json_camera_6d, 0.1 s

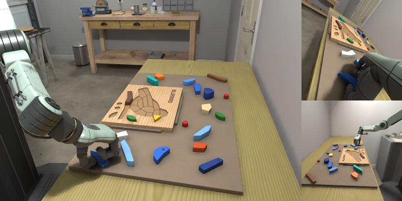R -149 182 716, 7 87 49, 73 -38 57, 18, tips 23 30 129, 23 82 131, 8 53 89, -14 48 80. Base. Camera 509, -4 -88 -47
{"arm": {"position": [-0.149, 0.182, 0.716], "rotation": [-0.678, -0.318, 0.663, 0.732, -0.376, 0.569], "gripper": 0.018, "thumb": [0.023, 0.030, 0.129], "index": [0.023, 0.082, 0.131], "middle": [0.008, 0.053, 0.089], "ring": [-0.014, 0.048, 0.080]}, "base": [0.000, 0.000, 0.000]}

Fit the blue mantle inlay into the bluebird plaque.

{"arm": {"position": [-0.149, 0.182, 0.716], "rotation": [-0.678, -0.318, 0.662, 0.732, -0.376, 0.569], "gripper": 0.012, "thumb": [0.023, 0.034, 0.129], "index": [0.024, 0.078, 0.131], "middle": [0.008, 0.053, 0.089], "ring": [-0.014, 0.049, 0.079]}, "base": [0.000, 0.000, 0.000]}
